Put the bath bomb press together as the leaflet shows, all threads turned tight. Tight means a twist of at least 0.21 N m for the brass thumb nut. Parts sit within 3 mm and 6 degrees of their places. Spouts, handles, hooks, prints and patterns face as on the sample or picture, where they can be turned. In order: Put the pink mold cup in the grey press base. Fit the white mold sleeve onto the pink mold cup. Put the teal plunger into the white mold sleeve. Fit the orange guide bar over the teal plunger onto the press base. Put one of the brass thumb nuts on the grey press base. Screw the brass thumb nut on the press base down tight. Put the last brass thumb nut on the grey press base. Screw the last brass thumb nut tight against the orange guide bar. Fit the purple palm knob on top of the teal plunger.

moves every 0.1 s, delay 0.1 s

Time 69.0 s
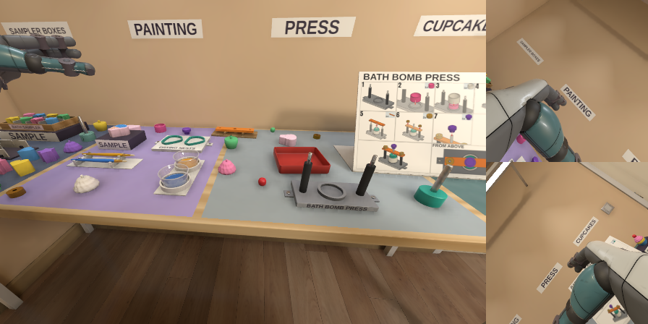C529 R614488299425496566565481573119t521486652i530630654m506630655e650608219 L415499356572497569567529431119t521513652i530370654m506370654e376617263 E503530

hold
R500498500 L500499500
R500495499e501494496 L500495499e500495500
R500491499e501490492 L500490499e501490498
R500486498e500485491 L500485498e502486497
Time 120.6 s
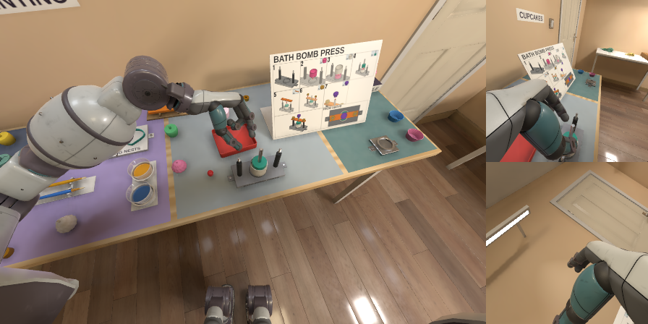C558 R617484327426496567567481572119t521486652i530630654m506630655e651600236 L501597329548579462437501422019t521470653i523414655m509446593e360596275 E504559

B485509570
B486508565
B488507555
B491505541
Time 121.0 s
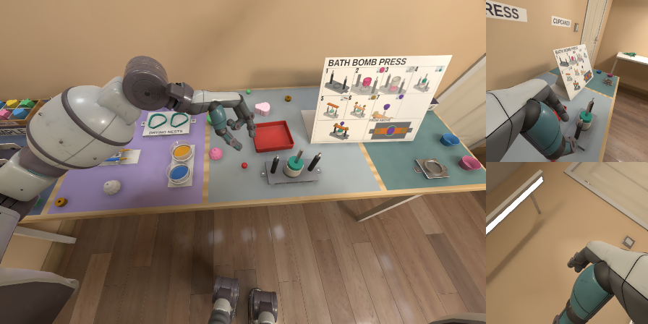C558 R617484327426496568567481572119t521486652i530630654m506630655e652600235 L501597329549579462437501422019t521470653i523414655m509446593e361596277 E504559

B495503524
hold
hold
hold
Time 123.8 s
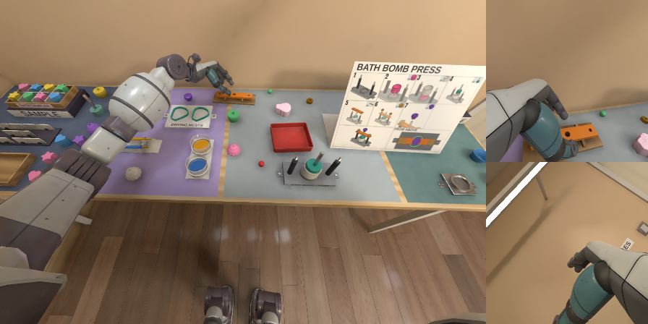C558 R617484327426496568567481572119t521486652i530630654m506630655e652600233 L483631428571570493490500400028t521476653i522408655m509446593e395606302 E504559

hold
hold
L503507499500500500500
L505513499
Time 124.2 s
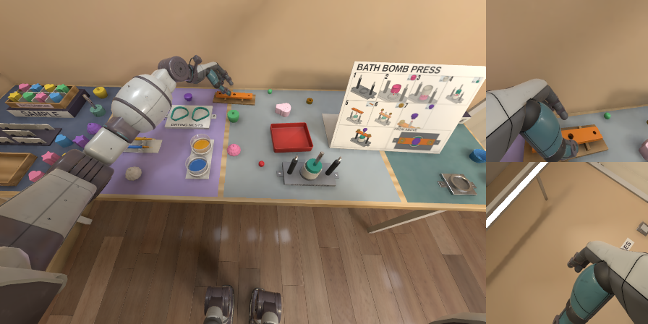C558 R617484327426496568567481572119t521486652i530630654m506630655e652600233 L483631429570571494492501400028t521476653i522408655m509446593e395606302 E504559

L507517499
L506516499t500496500i500503500
L507516498t501493500i501506500
L506514499
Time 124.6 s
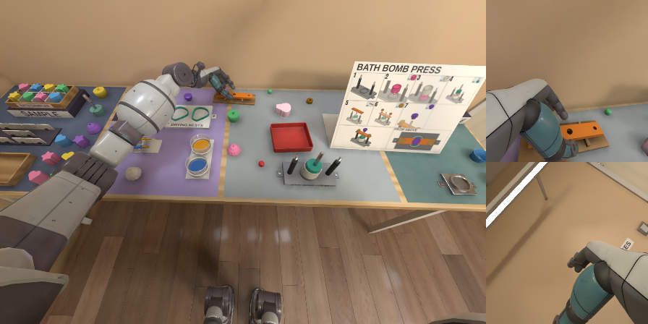C558 R617484327426496568567481572119t521486652i530630654m506630655e652600233 L486638428571571494491500400026t521474653i522409655m509446593e397609301 E504559

L504508500t500495500i501506500
L501503500t500496499i500505499
Lt500490498i501511498m500500497
Lt501490498i501510498m500501496
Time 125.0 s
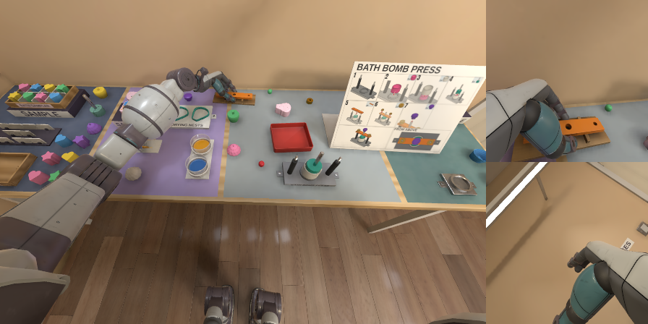C558 R617484327426496568567481572119t521486652i530630654m506630655e652600233 L487641428571571494491500400016t522467653i523416655m509446593e398610301 E504559

Lt501486496i502514496m500501496
L500499500t501485496i502515496m500500496
L500492500t502483495i503517495m500500496
L500485500t502483496m500500496
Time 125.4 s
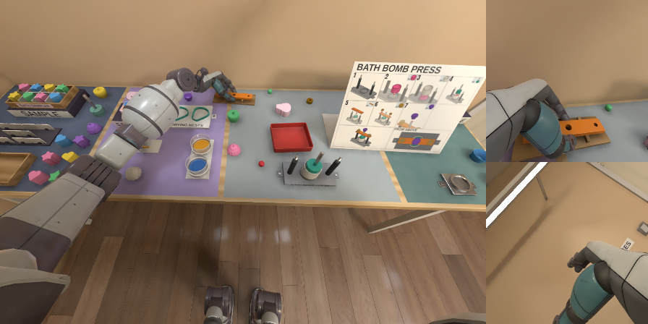C558 R617484327426496568567481572119t521486652i530630654m506630655e652600233 L487641428570571494491500400012t521465652i523418654m509446587e398609301 E504559

L500481500m500500496
L500483500m500500496
L500489500
Lm500499497
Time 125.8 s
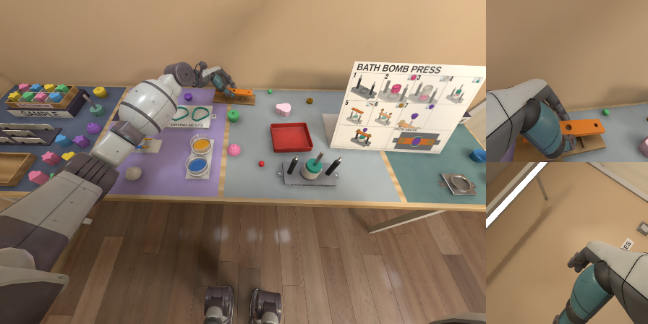C558 R617484327426496568567481572119t521486652i530630654m506630655e652600233 L487634428570571494492501400012t521465653i524418654m509446582e397608302 E504559

L500500500
hold
Lt503483496m500499498
hold
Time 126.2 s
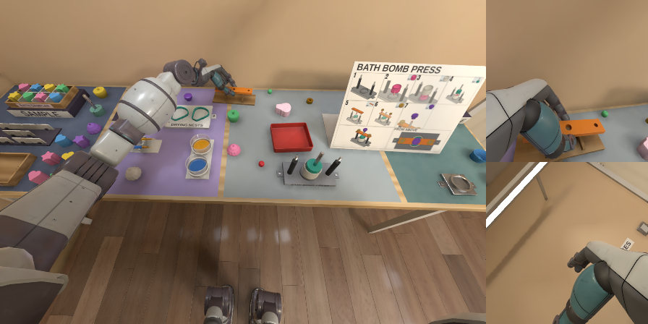C558 R617484327426496568567481572119t521486652i530630654m506630655e652600233 L487633428570571494491500400013t521465653i524418654m509445580e397607302 E504559

hold
hold
hold
L505491488497498502500
L510481476493497504500e486492499
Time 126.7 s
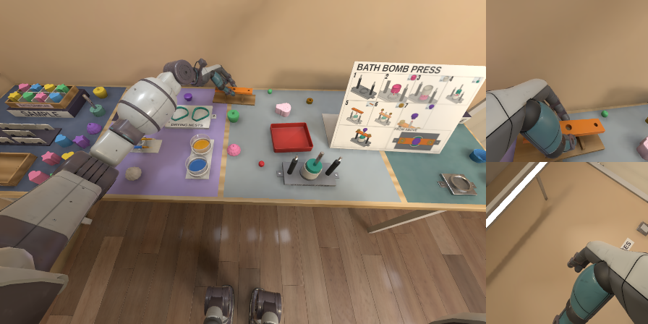C558 R617484327426496568567481572119t521486652i530630654m506630655e652600233 L487633428570571494492500400013t521465653i523418654m509445578e396607302 E504559

L517473466492497505500e485490500
L521472462492498505500
L526473460493498505500
L527473461493498504500
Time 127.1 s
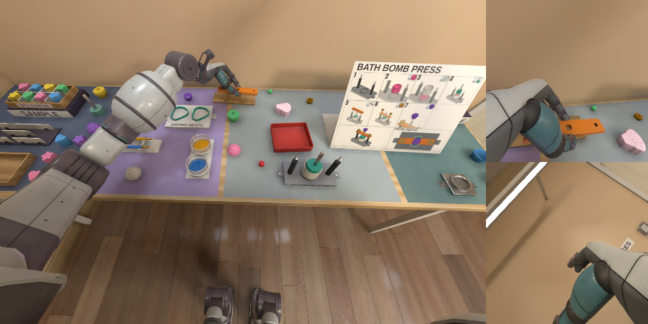C558 R617483327426496568567481572119t521486652i530630654m506630655e652600233 L495623413566574490497489401013t521465653i524418654m509445578e392604301 E504559

L528475460494498503500
L529476459495499503500
L530477458496499503500
L530478459497499502500
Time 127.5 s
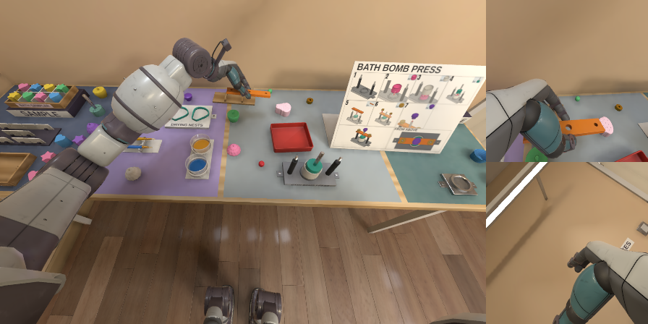C558 R617484327426496568567481572119t521486652i530630654m506630655e652600233 L507613396563576486501482402013t521465653i524418654m509445578e393604303 E504559

L530480459497499502500e510499506
L531481458e512499507
L531481457e514501507
L530484457499500500500e516505506
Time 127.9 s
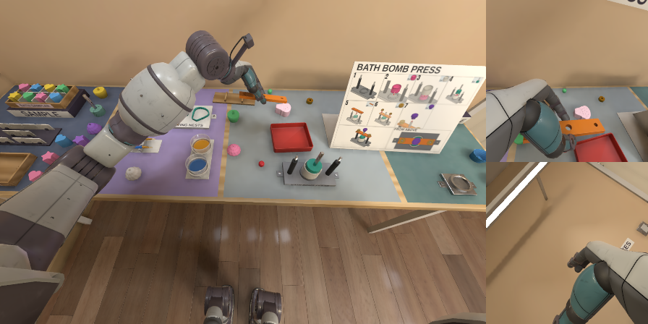C558 R617484327426496568567481572119t521486652i530630654m506630655e652600233 L520605379562577486503479402013t521465653i524418654m509445578e398605305 E504559

L530484457500500500500e518505506
L530486456e520506505
L530487456502500499500e521508504
L530490455503500499500e522510502
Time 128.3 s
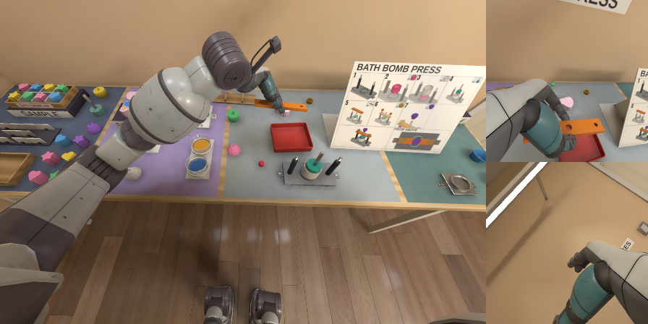C558 R617484327426496568567481572119t521486652i530630654m506630655e652600233 L532598361562577487504480402013t521465653i524418654m509445578e406608307 E504559

L530492454503501498500e522512500
L529495454504501497500t504483495e523513498
L529501454506501496500e521517493
L529505455507501495500e520520488
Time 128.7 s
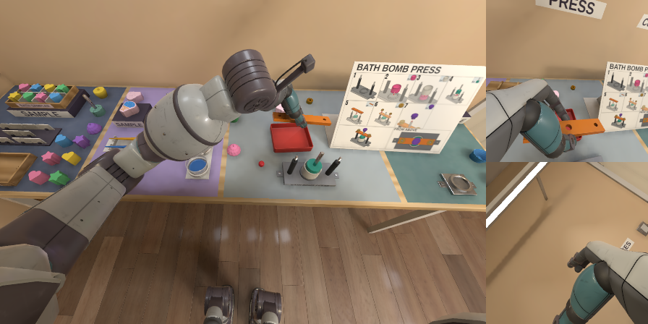C558 R617484327426496568567481572119t521486652i530630654m506630655e652600233 L545595342565576491503486401013t522465653i524418654m509445578e415614306 E504559

L527514460509502495500e514524481
L524523467510502494500e506526475
L516525481507501495500e498520477
L507520493503501497500
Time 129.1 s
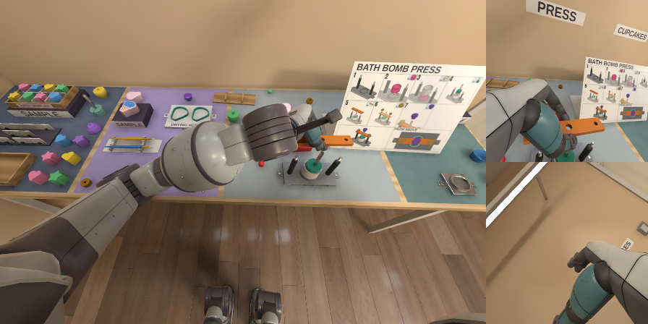C558 R617484327426496568567481572119t521486652i530630654m506630655e652600233 L556602327570572500501499400013t523465653i524418654m509445578e419623297 E504559

L501511500
L499505501
hold
hold
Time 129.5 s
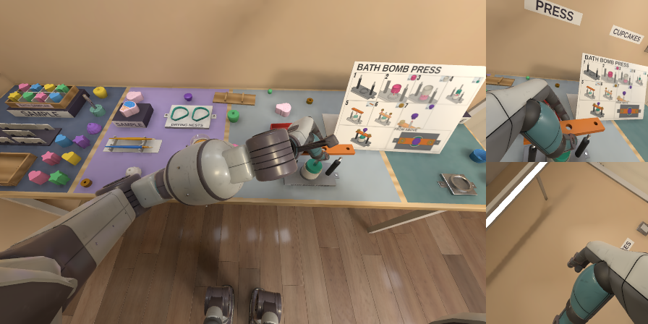C558 R617484327426496568567481572119t521486652i530630654m506630655e652600233 L557606327571571500500500400013t523465653i524418654m509445578e417624295 E504559

L502503500501502500500
L503506500502503500500
L502507500
L500506500
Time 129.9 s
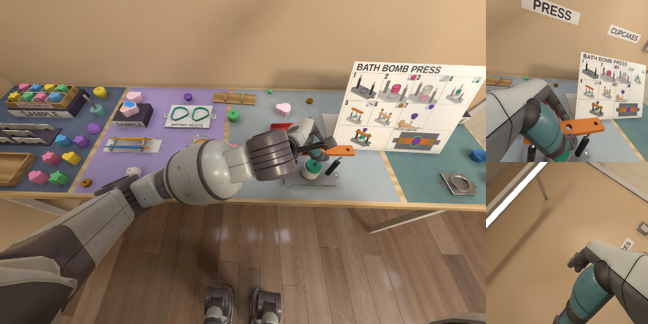C558 R617484327426496568567481572119t521486652i530630654m506630655e652600233 L558608327571571499497502400013t523465653i524418654m509445578e416624294 E504559

L499509500
L499512500t501483496
L500513500
L500512501
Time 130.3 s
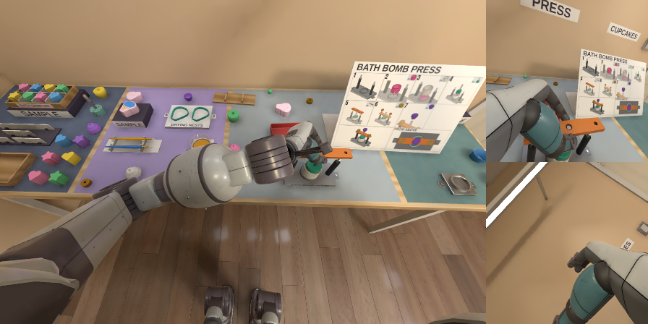C558 R617484327426496568567481572119t521486652i530630654m506630655e652600233 L558612327571571499497502400013t523465653i524418654m509445578e415626292 E504559

L499510501e495500498
L499508500e496500499
L499508500e497501497
L500510500
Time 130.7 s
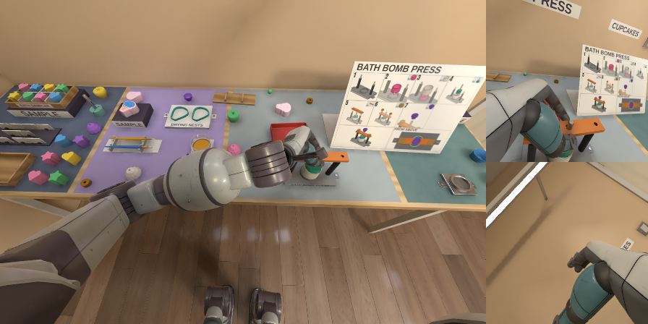C558 R617484327426496568567481572119t521486652i530630654m506630655e652600233 L558616327571571499497502400013t522465653i524418654m509445578e413626290 E504559

L500511500
L500511500
L500507500
hold
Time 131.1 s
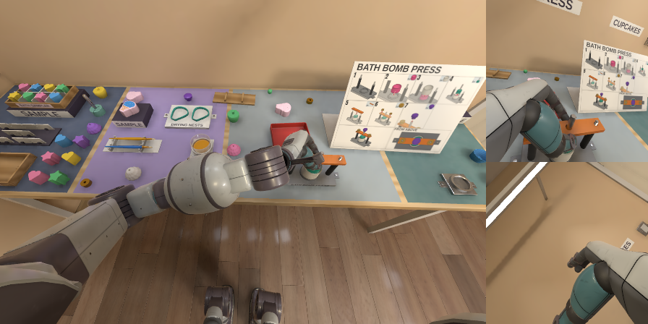C558 R617484327426496568567481572119t521486652i530630654m506630655e652600233 L558621327571571499497502400013t522465653i524418654m509445578e412628288 E504559

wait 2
L500500500t501491498i501508498
L500501500t500501500i500501500
Li500499500
Lt500501500
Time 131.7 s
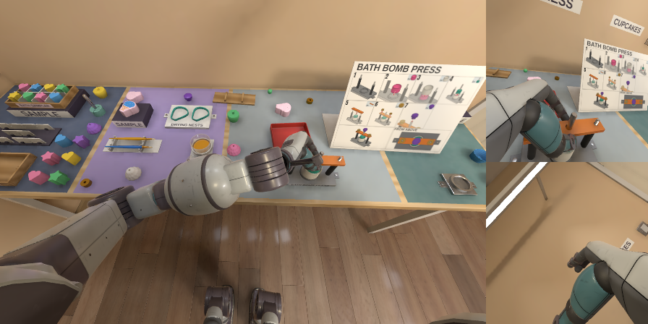C558 R617484327426496568567481572119t521486652i530630654m506630655e652600233 L558621327571571499497502400015t522466653i523417655m509445578e412628288 E504559

Li500499500
Lt500501500
Lt500505500i499495500m500500501
L500499500t499511500i498490500m500501507
L500496500i498490500m500502509
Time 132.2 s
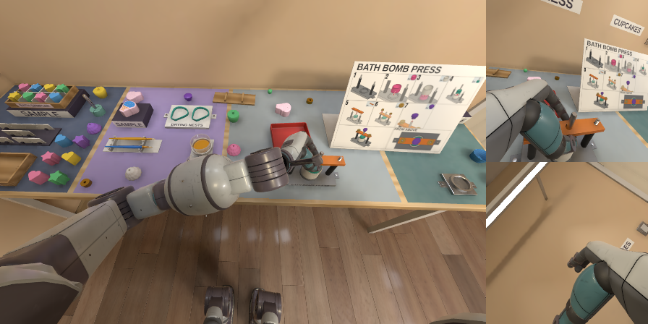C558 R617484327426496568567481572119t521486652i530630654m506630655e652600233 L558621327571571499497502400023t522472653i522411655m509445580e412628288 E504559

L500491500i499495500m500502509
L500482499m500500507e505494511
L500474499m500499505e507491515
L500471500e509490516
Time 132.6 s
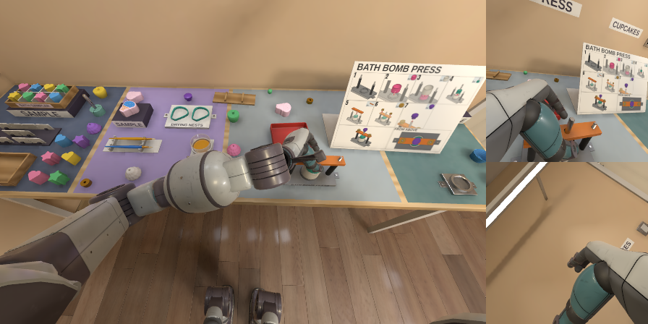C558 R617484327426496568567481572119t521486652i530630654m506630655e652600233 L558614327571570500497502400031t521478653i521406655m509446591e414626291 E504559

L500475500m499499502
L500485501
L500494500
hold
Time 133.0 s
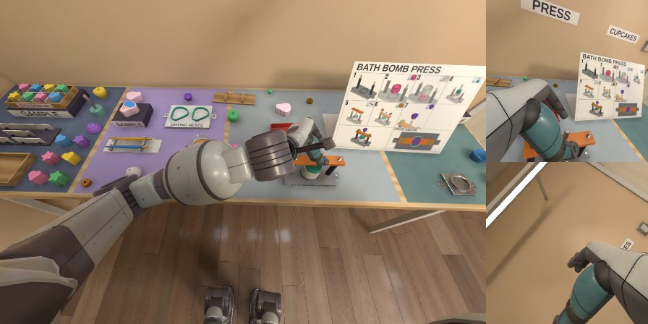C558 R617484327426496568567481572119t521486652i530630654m506630655e652600233 L558607327571571499497502400032t521478653i522406655m508445593e416624295 E504559

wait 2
Lt500504501i501495501m500500505
Lt500514502i500483502m499494527
Lt501523501i508472501m498466553
Lt501527499i508473498m499438553
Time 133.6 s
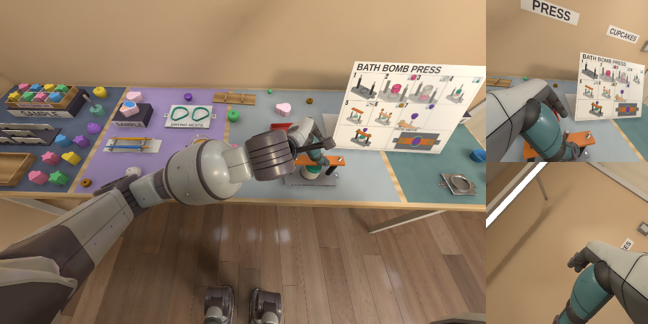C558 R617484327426496568567481572119t521486652i530630654m506630655e652600233 L558607327571571499497502400047t521487655i522394657m508444610e416624295 E504559

Lt500523497m500438533
Li506491498m503460511
Lm502478500
hold
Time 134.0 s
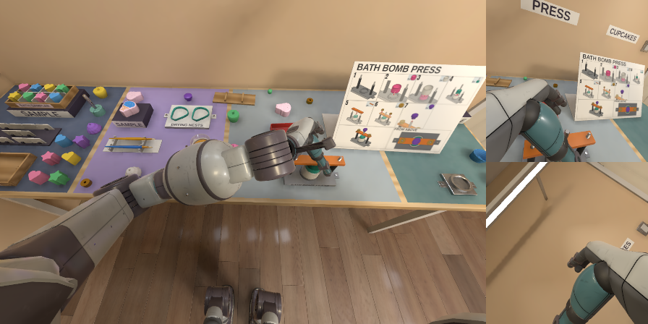C558 R617484327426496568567481572119t521486652i530630654m506630655e652600233 L558607327571571499497502400118t521513652i532371654m508378656e416624295 E504559

L501498502500501501500t500499500i501504501m500501499
L503489509501503503500t500495501i500508501m500508500
L505479518503505506500t500492501i500511500m500512500
L508477532504508509500t500490501i500510500m500511500e510466539
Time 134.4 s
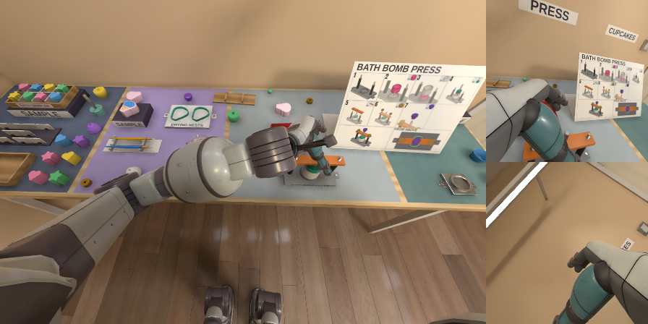C558 R617484327426496568567481572119t521486652i530630654m506630655e652600233 L559604329569573498495503400113t521510653i533377655m509377654e418620301 E504559

L511481544504509511500t500489501i500510500m500511500e510459542
L512489551504510512500t500489500i500510500m500511500e510460538
L513495552504510511500t500489500i500511500m501511500e511464532
L513501552504509510500t500489500i500511500m501511500e512468526
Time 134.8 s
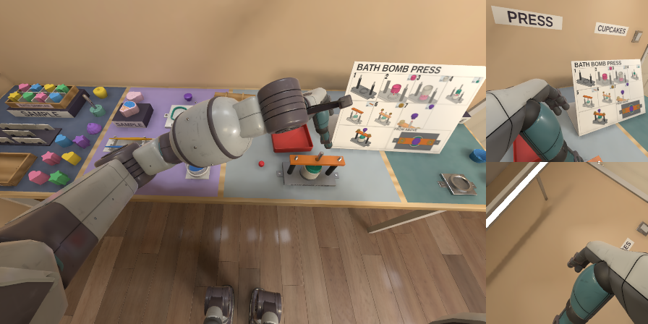C558 R617484327427496568567481572119t521486652i530630654m506630655e652600233 L562599347556583494480507402086t522497653i533390655m509391654e423604316 E504559

L513503552504508510500t500489500i500511500m500511500e513470523
L512507551504508510500t500489500i500511500m500511500e515473520
L513510551504508509500t500490500i500511500m500506500e517476518
L513512551504508509500t500490500i500505500m500505500e519477516
